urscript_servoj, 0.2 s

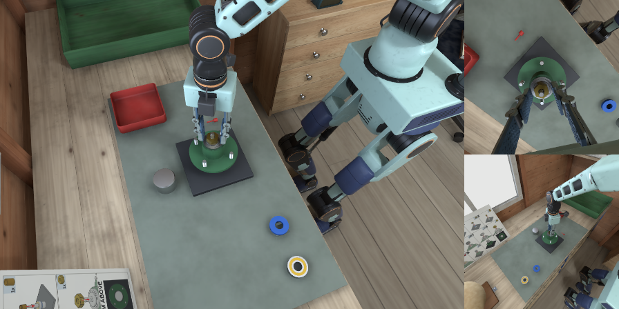R joints -22 35 -27 102 21 47 105, 527 12 144, 1 0 -100, -87 50 -1, 42. Torso joints 364. Base. Camera 651 424 748, -21 -48 -85, -93 35 3
servoj([-0.3837, 0.6118, -0.4731, 1.7836, 0.3653, 0.8254, 1.8303])
rq_move(178)
set_torso([0.364])
set_base([0.000, 0.000, 0.0000])

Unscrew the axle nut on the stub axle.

servoj([-0.3819, 0.6127, -0.4732, 1.7821, 0.3656, 0.8264, 1.8296])
rq_move(222)
